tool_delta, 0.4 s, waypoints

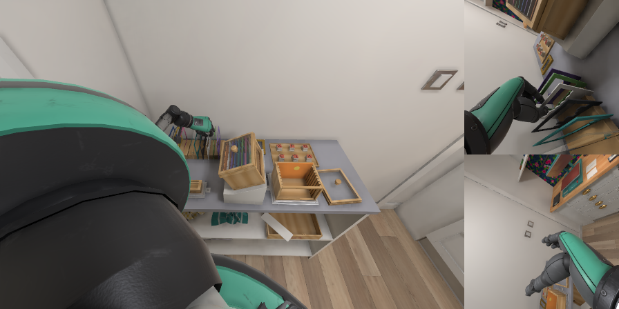R 566 114 -57, -24 -3 97, 92 32 24, 96, tips 15 -12 123, 21 106 124, 4 106 125, -13 107 122, -28 104 102. L -122 555 664, 9 89 45, -99 10 0, 0, tips 15 -39 125, 17 -57 125, 7 -44 74, -10 -40 66, -21 -39 60. Base. Head 45 46. Camera 670, 0 72 69, 100 0 0

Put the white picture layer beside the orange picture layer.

R500500500 L496499492t501493498i501505498m500500499r500500499l500500500 B500500500 E500500
